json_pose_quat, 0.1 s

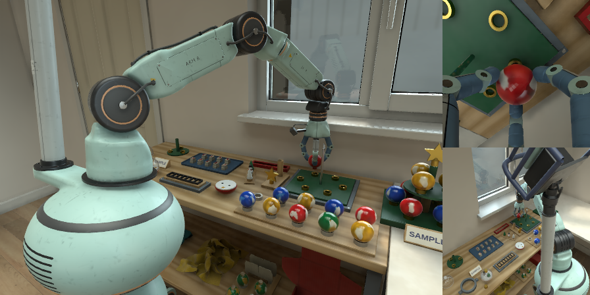R 546 -309 85, 1 -1 -100, 98 20 0, 44, tips 0 -30 146, 26 15 147, -26 15 146. Base. Camera -394 -516 450, 79 52 -32, 54 -84 -4
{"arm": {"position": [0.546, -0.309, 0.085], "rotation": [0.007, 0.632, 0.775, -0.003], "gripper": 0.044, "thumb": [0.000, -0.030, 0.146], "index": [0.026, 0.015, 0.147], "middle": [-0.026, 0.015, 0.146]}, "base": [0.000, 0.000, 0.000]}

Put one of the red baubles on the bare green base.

{"arm": {"rotation": [0.008, 0.631, 0.776, -0.003], "gripper": 0.029, "thumb": [0.000, -0.018, 0.142], "index": [0.008, 0.005, 0.139], "middle": [-0.009, 0.006, 0.139]}}
